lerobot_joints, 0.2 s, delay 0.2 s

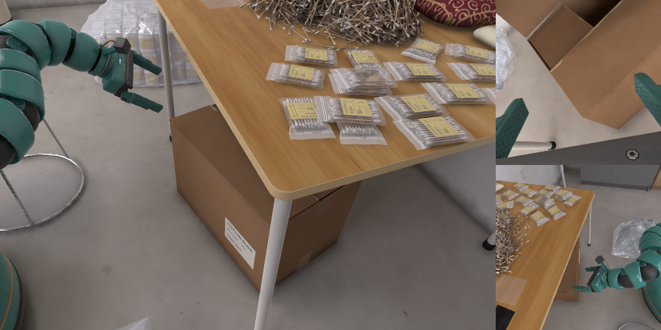R joints -8 1 30 32 14 -33 -87, 636 -343 440, 56 -55 -61, -81 -51 -28, 110. Torso joints 264. Camera 23 -804 900, 69 24 -69, 38 -92 6
{"j1.pos": -8.5, "j2.pos": 1.3, "j3.pos": 30.1, "j4.pos": 31.6, "j5.pos": 14.4, "j6.pos": -33.2, "j7.pos": -87.4, "grip.pos": 100, "t1.pos": 263.6}

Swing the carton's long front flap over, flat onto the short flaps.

{"done": true}
